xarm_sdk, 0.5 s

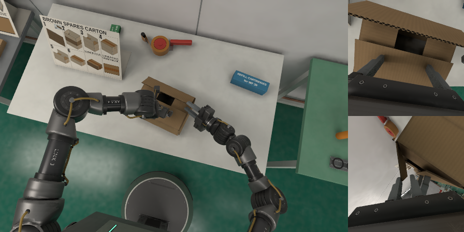R 622 -46 254, 46 84 -29, -67 12 -73, 22. L 592 86 216, 30 -6 -95, -18 -98 0, 110. Base. Camera 345 -49 1271, 21 5 -98, 24 -97 0
right.set_servo_cartesian([622.1, -46.1, 253.7, -111.7, 38.1, -42.9])
right.set_gripper_position(170)
left.set_servo_cartesian([592.3, 86.1, 216.0, 179.8, -17.9, -10.2])
left.set_gripper_position(850)
base.move(0.0, 0.0, 0.0)

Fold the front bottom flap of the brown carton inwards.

right.set_servo_cartesian([585.0, -98.6, 298.4, -111.8, 38.1, -42.9])
right.set_gripper_position(0)
left.set_servo_cartesian([559.1, 92.8, 269.7, 179.9, -21.6, -10.0])
